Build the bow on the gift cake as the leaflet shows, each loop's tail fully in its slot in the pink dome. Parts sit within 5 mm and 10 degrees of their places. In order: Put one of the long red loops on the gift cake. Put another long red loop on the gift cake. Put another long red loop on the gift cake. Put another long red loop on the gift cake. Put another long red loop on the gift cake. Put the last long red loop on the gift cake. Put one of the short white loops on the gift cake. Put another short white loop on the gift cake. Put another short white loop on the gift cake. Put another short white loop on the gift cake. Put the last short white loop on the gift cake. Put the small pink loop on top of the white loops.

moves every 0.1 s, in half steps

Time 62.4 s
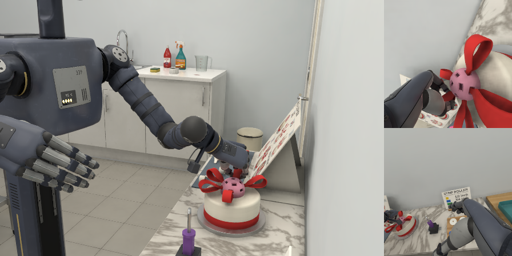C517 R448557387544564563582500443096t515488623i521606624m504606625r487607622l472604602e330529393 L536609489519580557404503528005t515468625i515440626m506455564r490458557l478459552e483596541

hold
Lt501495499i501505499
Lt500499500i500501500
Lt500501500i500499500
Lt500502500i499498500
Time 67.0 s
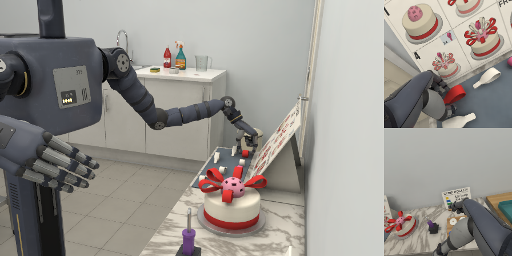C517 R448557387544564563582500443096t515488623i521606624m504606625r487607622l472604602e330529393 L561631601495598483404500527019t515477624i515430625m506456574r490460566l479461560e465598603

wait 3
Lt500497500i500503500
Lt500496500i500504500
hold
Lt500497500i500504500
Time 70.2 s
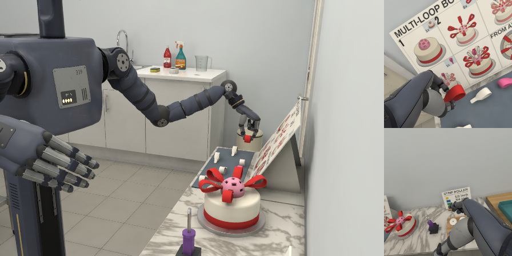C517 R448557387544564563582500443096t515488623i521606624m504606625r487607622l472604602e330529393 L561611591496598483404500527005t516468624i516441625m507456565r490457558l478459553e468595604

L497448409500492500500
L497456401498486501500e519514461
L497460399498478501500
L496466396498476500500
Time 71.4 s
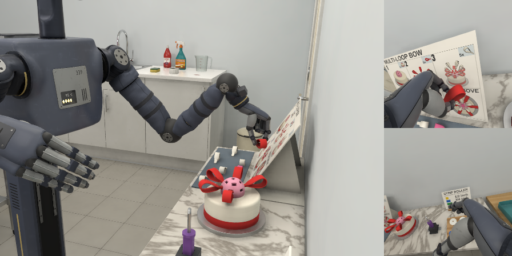C517 R448557387544564563582500443096t515488623i521606624m504606625r487607622l472604602e330529393 L558594524506598479402501478005t516468624i516441625m507456565r490457558l478459553e482600568

L493498391498476500500
L493500391499476498500
L491502391499476498500e509482420
L491504391497476497500e512476431
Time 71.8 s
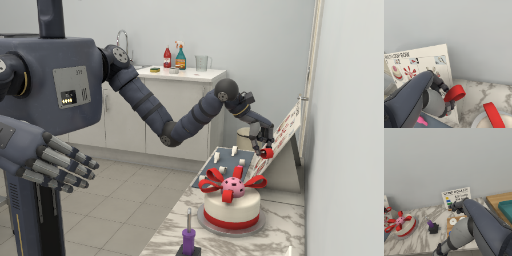C517 R448557387544564563582500443096t515488623i521606624m504606625r487607622l472604602e330529393 L557594501511597480408502461005t516468624i516441625m507456565r490457558l478459553e484597550

L490508393496476499500e507474426
L488514394498476500500
L486516392499476498500
L482520393499476498500
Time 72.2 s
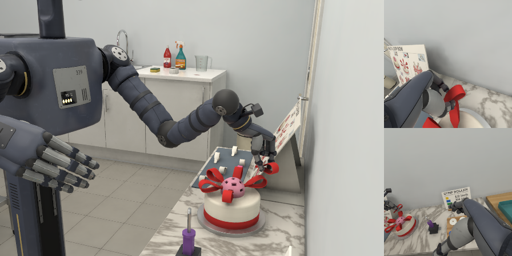C517 R448557387544564563582500443096t515488623i521606624m504606625r487607622l472604602e330529393 L554597478515597480417502445005t516468624i516441625m507456565r490457558l478459553e483592532

L477526398499476498500e496460429
L473534414499478498500e505462454
L472538438499480498500e503472468
L470534468498486500500e500492490
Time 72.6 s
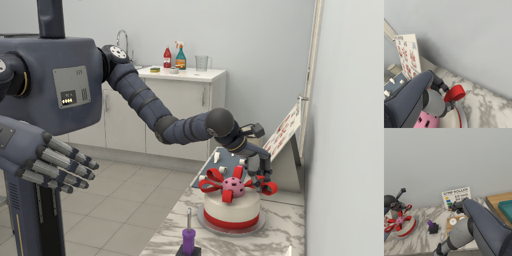C517 R448557387544564563582500443096t515488623i521606624m504606625r487607622l472604602e330529393 L548605461520596483426503432005t516468624i516441625m507456565r490457558l478459553e483584520

L474526496e502506511
L484514507498498501500e503508515
hold
hold
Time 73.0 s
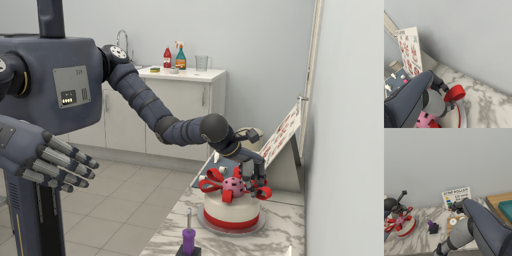C517 R448557387544564563582500443096t515488623i521606624m504606625r487607622l472604602e330529393 L546607461520596482428502431005t516468624i516441625m507456565r490457558l478459553e483585522

hold
L497500503502500500500
L494498507504500501500e508498508
L491500510e511498513
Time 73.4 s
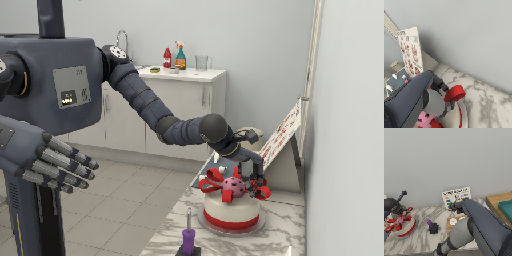C517 R448557387544564563582500443096t515488623i521606624m504606625r487607622l472604602e330529393 L545607462520597484428503431005t516468624i516441625m507456565r490457558l478459553e484585522

L491502512e508502516
L489506512
L489506514
L489504514
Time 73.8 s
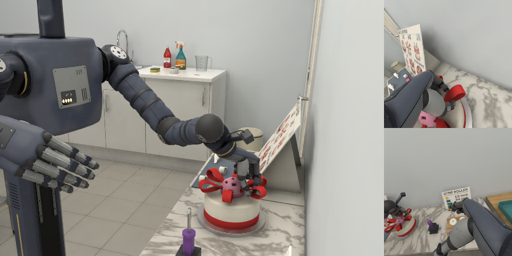C517 R448557387544564563582500443096t515488623i521606624m504606625r487607622l472604602e330529393 L542608465520597484428503431005t516468624i516441625m507456565r490457558l478459553e484587526

L491502510
L494502507
L497502503
hold
hold
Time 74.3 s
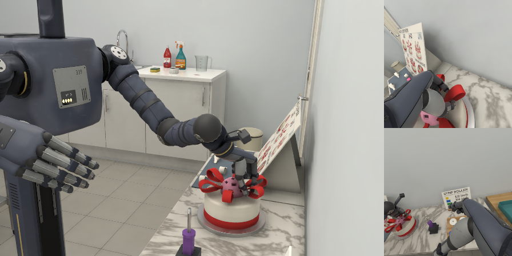C517 R448557387544564563582500443096t515488623i521606624m504606625r487607622l472604602e330529393 L541609466519597484428503431005t516468624i516441625m507456565r490457558l478459553e484588527

Lt500497499i500503499
Lt501500500i500501500
Lt500501500i500498500
Lt500503500i500497500
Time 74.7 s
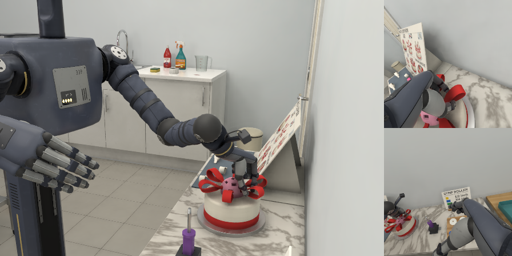C517 R448557387544564563582500443096t515488623i521606624m504606625r487607622l472604602e330529393 L541609466519597484428503431007t516470624i516439625m507456565r490457558l478459553e484588527

Lt500504500i500496500
Lt500506500i500493500m500500502r500500502l500500502
Lt499505500i499494500m500499504l501502503
Lt499502500i499495500m500500505r500503504
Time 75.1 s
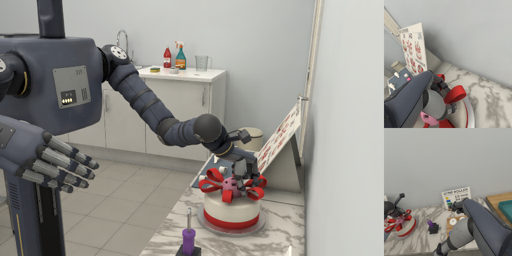C517 R448557387544564563582500443096t515488623i521606624m504606625r487607622l472604602e330529393 L541609466519597484428503431017t516476624i515432625m507455567r490458560l478460555e484588527

Lt499501500r500502504l501501503
Lm500500502r500500503l500501502
L503490503500502500500m500500502r500499503l500500502
L506472508501504502500r500500502l500500502
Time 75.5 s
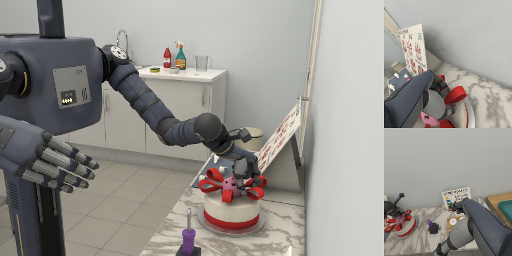C517 R448557387544564563582500443096t515488623i521606624m504606625r487607622l472604602e330529393 L542607466519597484427503432018t515476624i515431625m507456570r490459564l478461558e484588527

L519458525505508505500m499500502r500500502
L534454549508514508500m499500502
L542460574512520511500r500501501l500500501
L544472593514522511500m500500502r500501501e540488573
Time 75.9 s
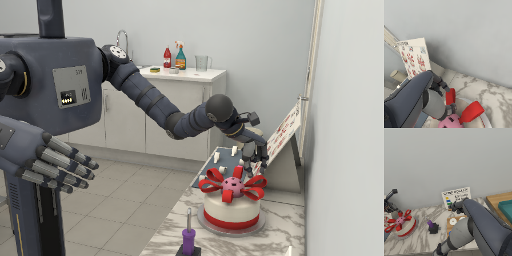C517 R448557387544564563582500443096t515488623i521606624m504606625r487607622l472604602e330529393 L547599476512598488421503439018t515476624i515430625m506456572r490459565l478461559e490585534

L537482603514522511500
L528492607516524512500m500500502
L520500607516524510500
L511504609517524508500
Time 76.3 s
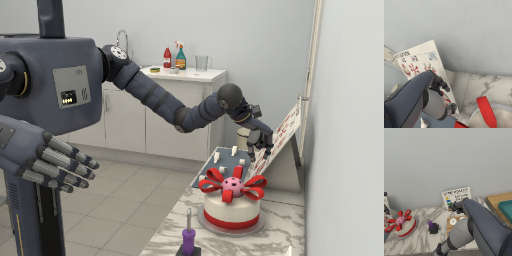C517 R448557387544564563582500443096t515488623i521606624m504606625r487607622l472604602e330529393 L554597501503600499410502456018t515476624i515430625m506456574r490460566l478461559e496585552

L503508610517524508500
L497512608519522508500e494500603
L489514608519522508500
L483516607517524508500
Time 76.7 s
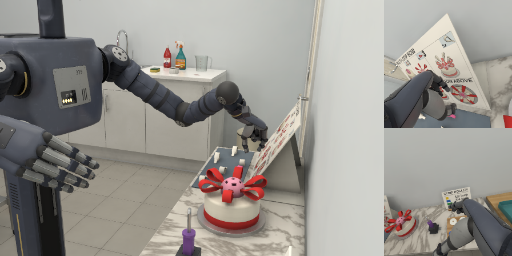C517 R448557387544564563582500443096t515488623i521606624m504606625r487607622l472604602e330529393 L552600525498599512404501472018t515476624i515430625m506456574r490460566l478461559e494585574

L477518606517524506500
L473520605519522505500
L468524601519522505500
L464528600518522504500
